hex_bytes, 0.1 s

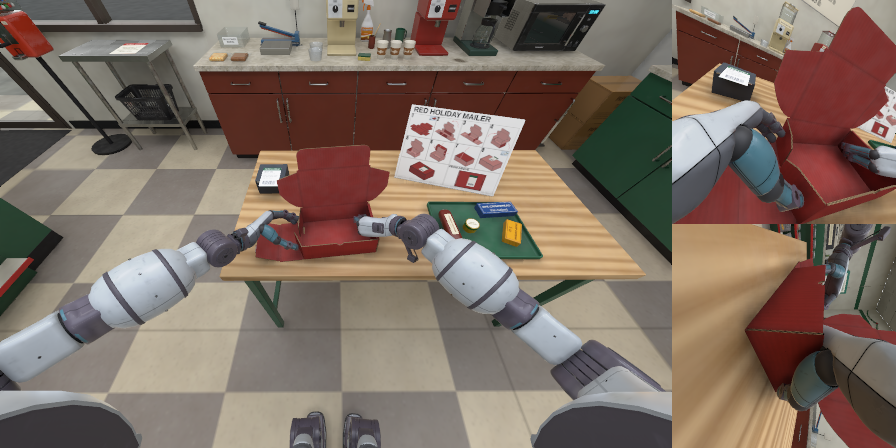R 122 689 553, 1 61 79, -100 2 0, 3, tips 18 44 152, 28 67 152, 7 69 154. L -147 660 481, 82 57 8, 10 -1 -99, 98, tips 21 1 153, 30 -117 154, 6 -117 154. Base. Head 0 52. Camera 716, 0 79 62, 100 0 0

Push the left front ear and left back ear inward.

800800800800800800FFF8008008008008008008008008008248008378008008002C3800800800800800800800800800800800800800800
